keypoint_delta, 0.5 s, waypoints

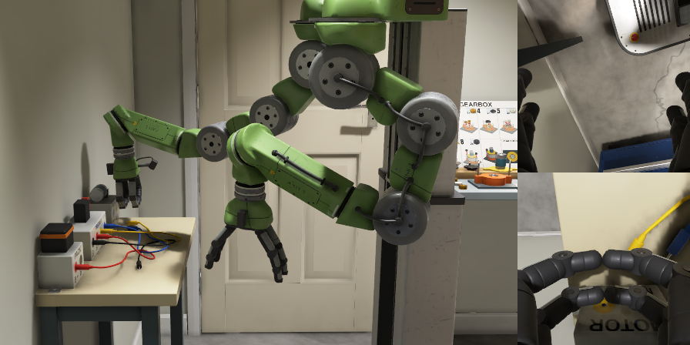R -362 506 1776, 8 100 2, 2 2 -100, 0, tips 18 -9 130, 18 7 130, -18 8 130, -18 -8 130. L -22 474 1235, -4 100 9, 95 7 -32, 126, tips 18 74 147, 18 -74 147, -18 -74 147, -18 74 147. Base. Camera 550, 0 22 98, 100 -1 0

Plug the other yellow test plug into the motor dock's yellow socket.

R568477466419486546397489504t500490501i500511501m500511501r500489501 L501500500 B500500500
